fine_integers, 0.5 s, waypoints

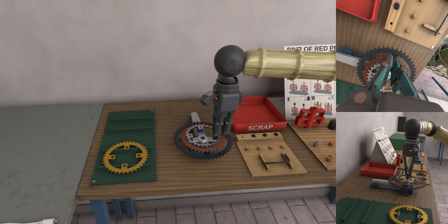R 666 -85 95, 0 0 -100, -99 12 0, 8. Camera 119 229 558, 81 -20 -55, -25 -97 -2
66608,-8533,9462,20818,-23507,-38,763

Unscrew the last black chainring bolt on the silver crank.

68089,-7830,9352,29763,-10323,75,0
